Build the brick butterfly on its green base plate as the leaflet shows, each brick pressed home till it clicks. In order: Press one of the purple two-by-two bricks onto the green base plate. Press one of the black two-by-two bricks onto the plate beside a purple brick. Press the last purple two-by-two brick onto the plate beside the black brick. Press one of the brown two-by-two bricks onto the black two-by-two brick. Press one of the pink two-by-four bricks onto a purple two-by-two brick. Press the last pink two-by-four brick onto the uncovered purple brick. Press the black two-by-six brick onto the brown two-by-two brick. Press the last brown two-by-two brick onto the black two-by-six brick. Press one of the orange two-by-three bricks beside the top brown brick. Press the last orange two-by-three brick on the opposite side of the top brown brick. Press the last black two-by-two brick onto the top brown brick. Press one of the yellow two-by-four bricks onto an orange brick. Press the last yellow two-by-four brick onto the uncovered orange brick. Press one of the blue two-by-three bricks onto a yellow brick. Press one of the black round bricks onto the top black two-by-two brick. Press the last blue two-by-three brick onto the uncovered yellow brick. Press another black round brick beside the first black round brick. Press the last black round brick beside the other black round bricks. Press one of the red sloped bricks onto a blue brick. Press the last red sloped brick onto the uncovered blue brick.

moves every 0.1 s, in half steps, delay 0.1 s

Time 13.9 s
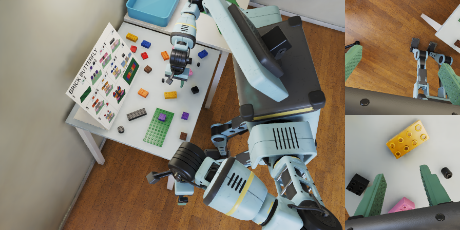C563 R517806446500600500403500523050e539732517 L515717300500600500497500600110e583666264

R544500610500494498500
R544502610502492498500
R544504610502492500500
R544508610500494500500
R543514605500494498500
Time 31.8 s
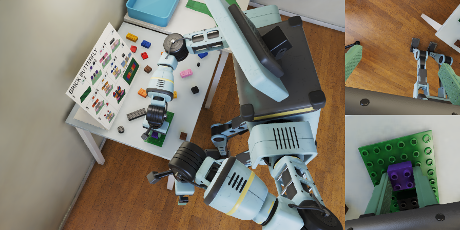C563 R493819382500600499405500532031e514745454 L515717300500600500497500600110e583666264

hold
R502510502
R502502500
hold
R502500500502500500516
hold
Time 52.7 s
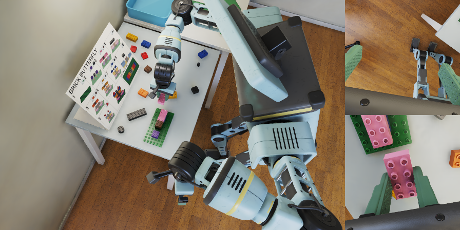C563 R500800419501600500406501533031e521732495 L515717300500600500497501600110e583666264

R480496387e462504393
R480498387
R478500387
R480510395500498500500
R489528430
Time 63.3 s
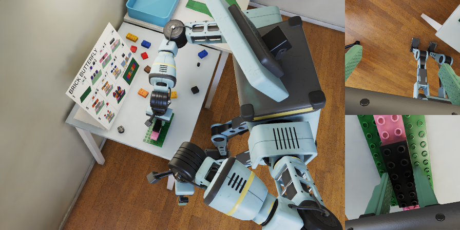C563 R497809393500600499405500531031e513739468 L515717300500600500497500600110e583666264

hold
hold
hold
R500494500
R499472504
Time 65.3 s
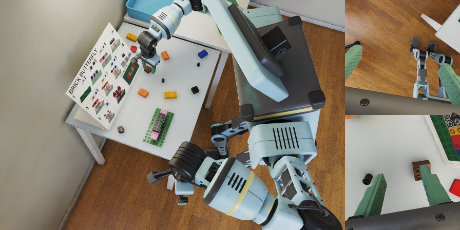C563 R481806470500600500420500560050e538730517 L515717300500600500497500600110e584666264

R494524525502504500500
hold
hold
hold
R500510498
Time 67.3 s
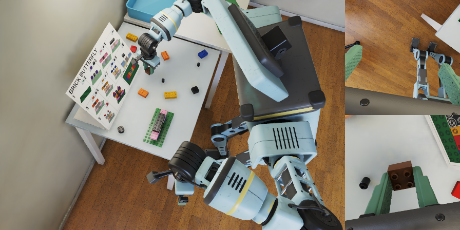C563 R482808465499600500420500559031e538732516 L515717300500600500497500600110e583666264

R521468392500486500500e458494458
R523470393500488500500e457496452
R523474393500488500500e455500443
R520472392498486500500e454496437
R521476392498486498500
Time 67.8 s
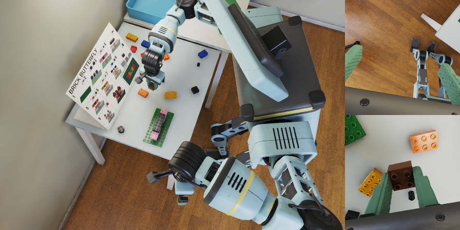C563 R488800436500600500413499549031e526730503 L515717300500600500497500600110e584665264

R521476392500488500500
R522480390500488500500
R522484390500486500500
R524490391498486500500
R523498396498488502500
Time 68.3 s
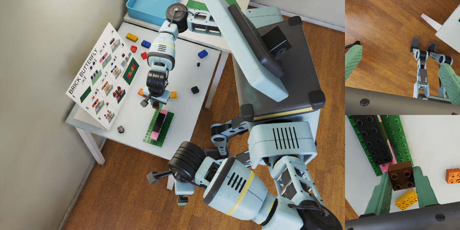C563 R495794406500600500407500537031e515730482 L515717300500600500497500600110e583666264

R515522432500490502500
R507540469500494500500
R502530492
R500510500
hold
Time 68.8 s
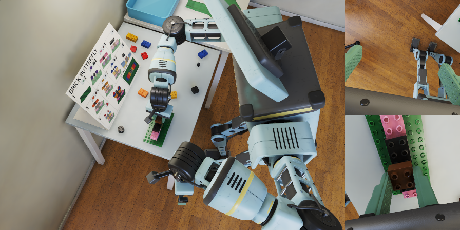C563 R497799393500600500405500532031e512734468 L515717300500600500497500600110e583666264

hold
R500508502
R500514502
R500514502
R500510500
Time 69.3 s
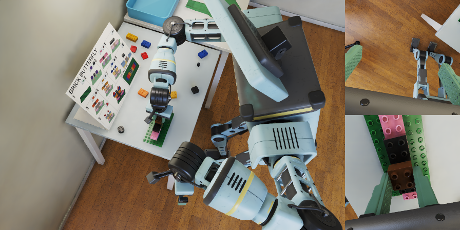C563 R497801393500600500405500532031e512735468 L515717300500600500497500600110e583666264

R500508500
R500508500e498496498
R500510500
R500514500
R502518502
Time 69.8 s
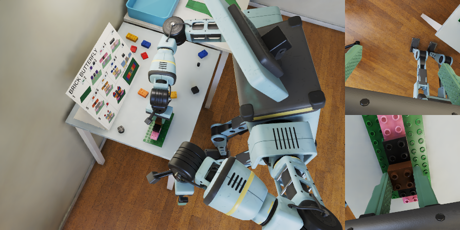C563 R497803393500600500405500531031e512735468 L515717300500600500497500600110e583666264

R501522504
R501518504500500498500
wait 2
R502512502
R500504500500500500500
hold
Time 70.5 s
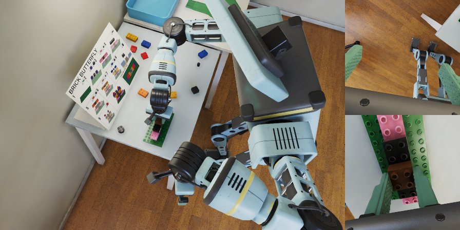C563 R497804393500600500405500531031e512735468 L515717300500600500497500600110e583666264

R500504500500500500516
hold
R500502500
hold
R500494502
R499474504
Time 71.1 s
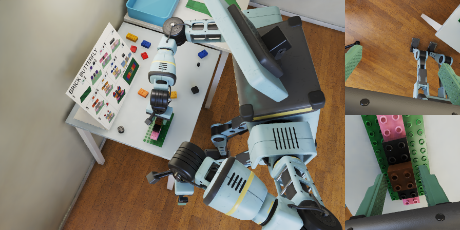C563 R497804393500600500405500531047e512736468 L515717300500600500497500600110e583666264

R496454509500496500500
R481462539500472500500
R465482568500448500503
R459500583500438498500
R457508585500436498500
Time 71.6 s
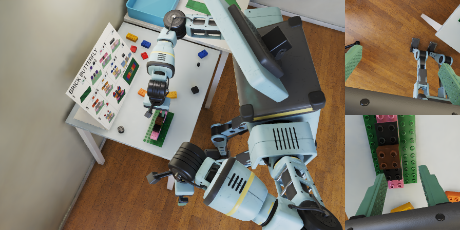C563 R493797402500600500401500512050e513730475 L515717299500600500497500600110e583666264

R457516585500436500500
R459520583500436500500
R461524584500436500500
R460526581500434500500
R460532579500434500500
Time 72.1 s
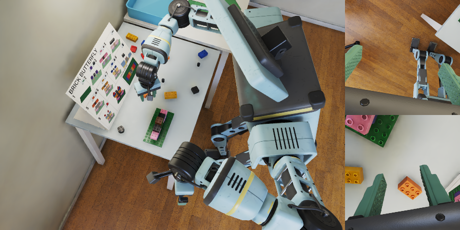C563 R483800422500600500409500459050e518730490 L515717300500600500497500600110e584666264

R463536574500438500500
R474540554500448500500
R485538530500460500500
R493524513502478500500
hold
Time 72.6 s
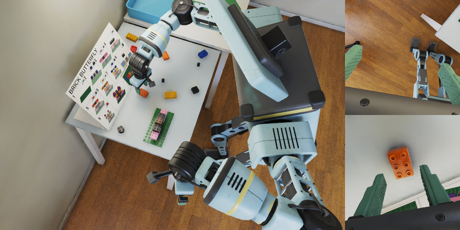C563 R474811441500600500446500416050e522733496 L515717300500600500497500600110e583666264

hold
hold
R500508500
R498518500
R498528500e497506493
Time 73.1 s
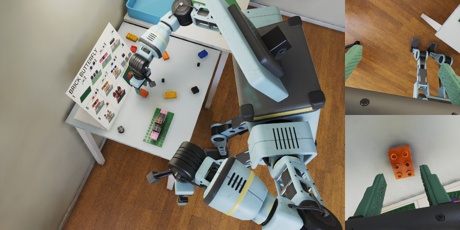C563 R473813441500600501449501414050e522733496 L515717300500600500497500600110e583666264

R498530498
R500526500
R500522500498498500468
hold
R500504500500500500500
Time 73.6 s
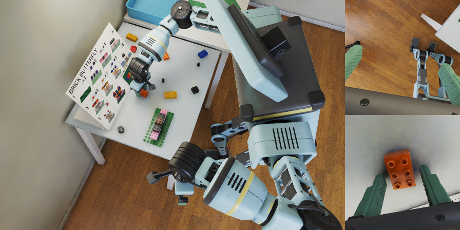C563 R473820441500600500449500414043e521736494 L515717300500600500497500600110e583666264

hold
hold
hold
R500496500
R501474496
R505448487500506500500
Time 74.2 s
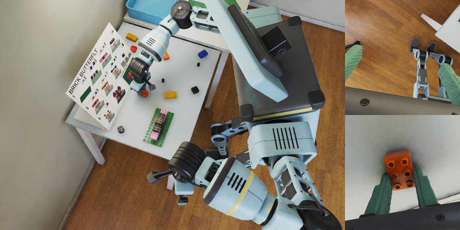C563 R473819441500600500449500414031e521736494 L515717300500600500497500600110e583666264

R517436459500530500500
R528436428500554500500
R534444409500564500500
R535450403500566500500
R536454401500566500500
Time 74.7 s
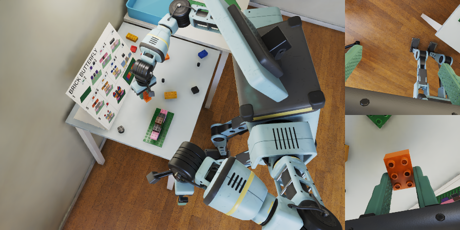C563 R480803425500600500420500440031e518731491 L515717300500600500497500600110e583666264

R536456401500566500500e475484437
R538462402500568500500
R538466400500568500500
R539474398500566500500
R537482404500564500500
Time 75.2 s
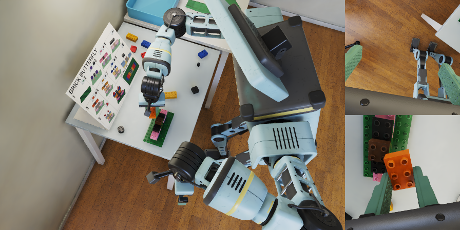C563 R490792397500600500400500499031e512728473 L515717300500600500497500600110e583665264

R527512434500550500500
R513536468500532500500
R504532491500516500500
hold
hold
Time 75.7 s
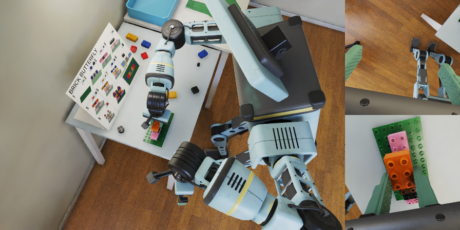C563 R495796385500600500405500532031e511731460 L515717300500600500497500600110e583665264

hold
hold
hold
R498500502
hold
hold
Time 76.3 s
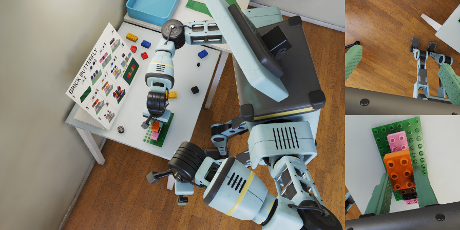C563 R495796385500600500405500531031e511731460 L515717300500600500497500600110e583665264

hold
R500508500
R502516502
R502520502
R500520502
R500518502
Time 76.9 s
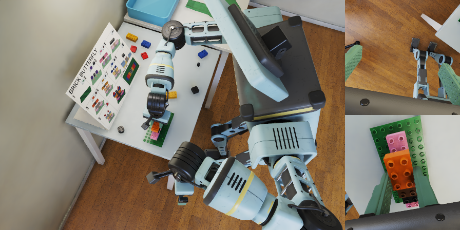C563 R495799386500600500405500531031e511733460 L515717300500600500497500600110e583665264

R502516502
R502514500
R500512500
R500512500
R500514502
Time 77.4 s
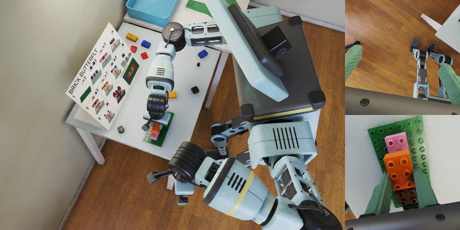C563 R495803386500600500405500531031e511735460 L515717300500600500497500600110e583665264

R502518502
R501520504
R501518504
R501518504502498498500
hold
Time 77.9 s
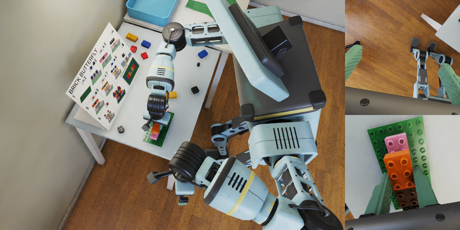C563 R495804386500600499405500531031e511736460 L515717300500600500497500600110e583665264

hold
R502512502
R502506502502500500500
R502504502
R502504502502500500516
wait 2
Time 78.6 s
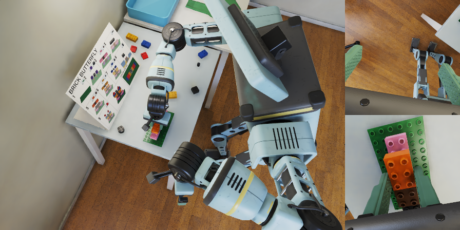C563 R495804386500600499405500531041e511736461 L515717300500600500497500600110e583666264

hold
R498494500
R500474502
R501456513500498500500
R503462552500492500500
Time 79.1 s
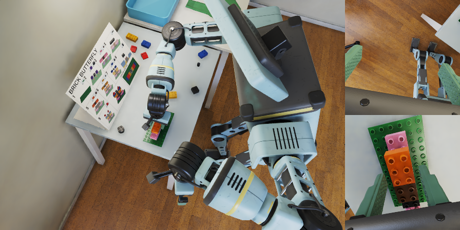C563 R495801387500600500405500531047e511735461 L515717300500600500497500600110e583666264

R507478592500484498503e509476588
R509492610500480498500e519480602
R508500612500480500500
R509506610500480500500
R509506610500480498500
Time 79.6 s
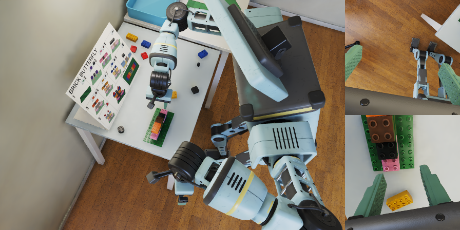C563 R497797412499600500401499516050e515729483 L515717300500600500497500600110e583666264

R510508613500480498500
R510510613500478500500
R510510613500478500500e562486583
R509510610500480498500
R509512610500480498500
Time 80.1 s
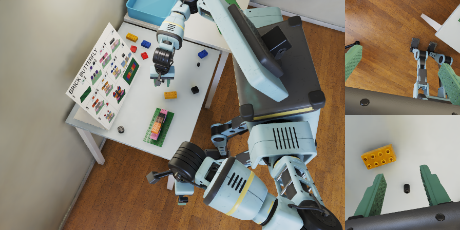C563 R499799443500600499400500495050e530727509 L515717300500600500497500600110e584666264

R508514612502480500500
R508514612502480500500
R509516610500480500500
R509518610500480500500
R509518610500478500500
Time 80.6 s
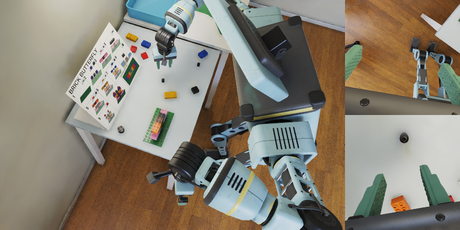C563 R502803474500600500403500477050e550725526 L515717300500600500497500600110e584666264

R509522608500478498500
R508526602500480500500
R506532577500484500500e532494513
R504534548502488500500
R501520523
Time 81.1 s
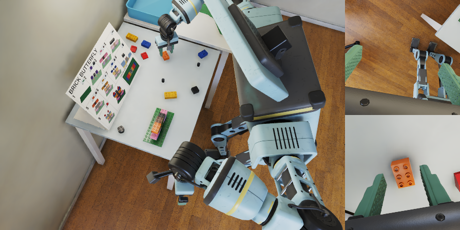C563 R504810499500600499408500460050e565724533 L515717300500600500497500600110e583666264

R500508508500498500500
R500500500
hold
R500500498
R498508500
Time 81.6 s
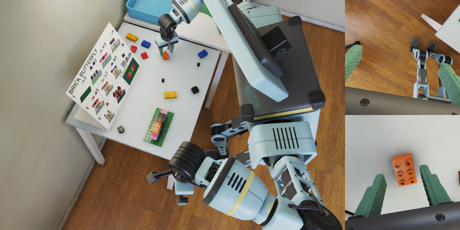C563 R504812501500600500409500458050e566724533 L515717300500600500497500600110e583666264

R498518500
R498528500
R500532500
R500528500
R500522500500498500468
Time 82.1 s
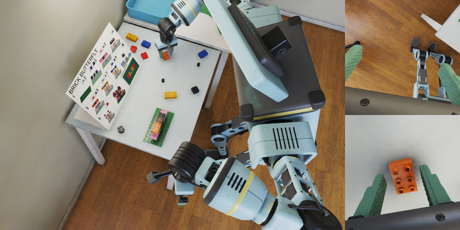C563 R503818501500600500409500458050e564726532 L515717300500600500497500600110e583666264

hold
R500504502
hold
R500496500
R501476496
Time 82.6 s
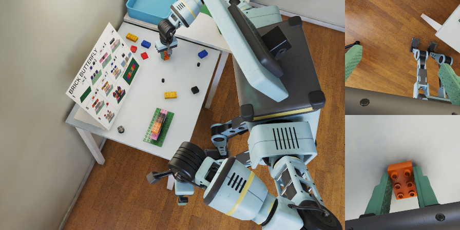C563 R503820501500600500409500458031e563727532 L515717300500600500497500600110e583666264

R499452485500502500500
R498446451500512500500
R496450415500520500500
R494458396502522500500e449494479
R495464392500524500500
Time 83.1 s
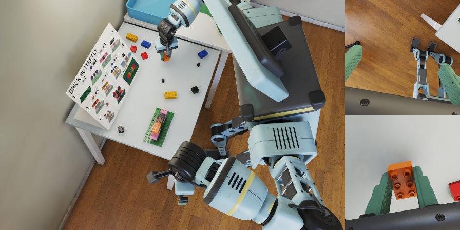C563 R503808488499600500406499467031e562725532 L515717300500600500497500600110e583666264

R495468390500524500500
R497470391500524500500
R496470389500524500500
R496472389498524500500e426500445
R496474389498524500500e425494439
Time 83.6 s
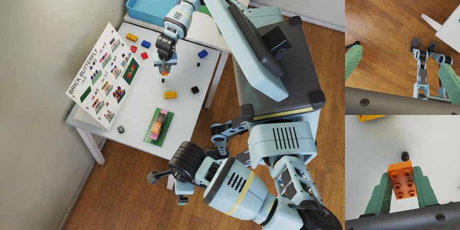C563 R502799457500600500401500489031e544726522 L515717300500600499497501600110e583666264

R498476389500524500500
R496476389500524500500
R496478389500524500500
R496480389500524500500
R496484389500524500500
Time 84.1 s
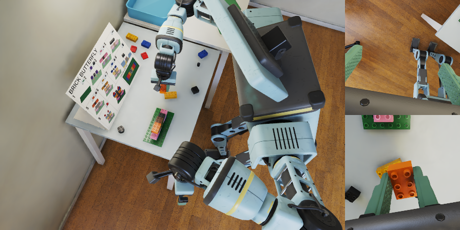C563 R501793430500600500400500509031e524726502 L515717300500600500497501600110e583666264

R496490389498524500500e453500404
R496498395498524502500
R497518428500518502500
R499538465500510500500
R500530492
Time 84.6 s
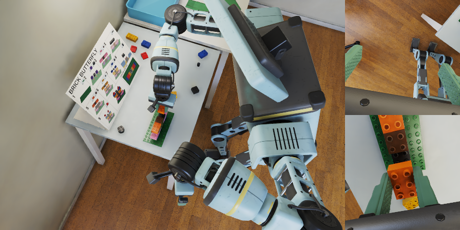C563 R500794402500600501405500531031e513728478 L515717299500600500497500600110e583666264

hold
hold
R500500500
R500502500
R500506500
R500512502
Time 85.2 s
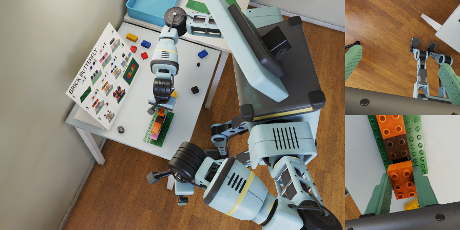C563 R500797402500600500405500531031e513730476 L515717300500600500497500600110e583666264

R500518500
R498520500
R498518498
R500516498
R500514500
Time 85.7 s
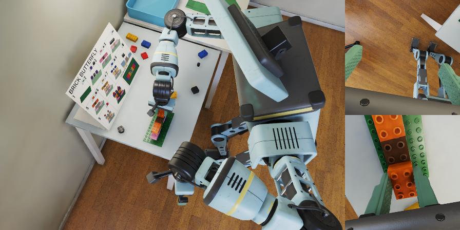C563 R500801402500600500405500531031e513732476 L515717300500600500497500600110e583666264

R500512500
R500512500
R502516500
R502520502
R502526502
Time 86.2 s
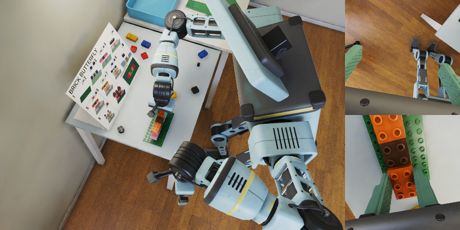C563 R500803401500600499405500531031e514734476 L515717300500600500497500600110e583666264

hold
hold
R502510502
R500496502
R500492500
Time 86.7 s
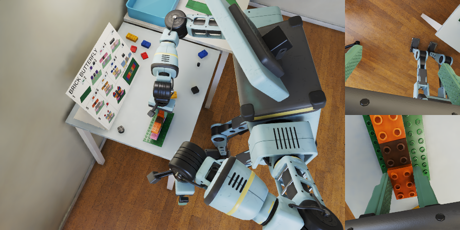C563 R500803401500600499405500531031e514734476 L515717300500600500497500600110e583666264

R500490498
R500498498
R500506498
R500510500
R500508500
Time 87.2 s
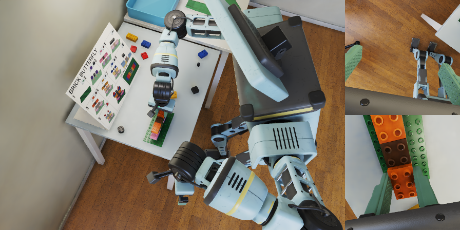C563 R500802401500600500405500531031e513733476 L515717300500600500497500600110e584666264

R500510500
R502514502
R502518502
R501522504500500498500
R501520504
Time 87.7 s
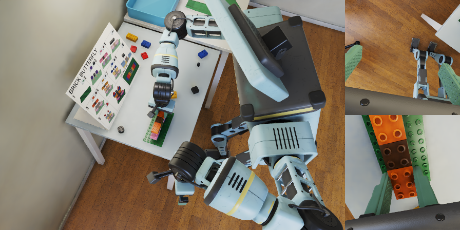C563 R500804401500600500405500531031e514734476 L515717300500600500497500600110e583666264

hold
hold
R502512502
R502504502502500500500
hold
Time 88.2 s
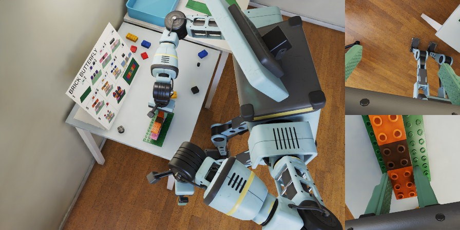C563 R500804401500600499405500531031e514734476 L515717300500600500497500600110e583666264

R500504502502500500516
hold
hold
R500500500
R500496500500500500500
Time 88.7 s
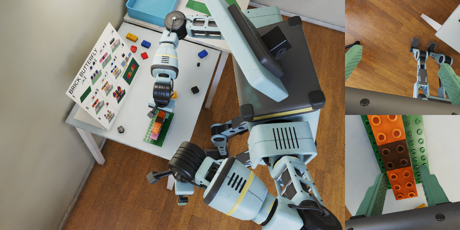C563 R500804402500600500405500532047e514735476 L515717300500600500497500600110e583666264

R502476500
R507456508500502500500
R531460535507516497500
R559478566511530494503e512480548
R574498582514536493500
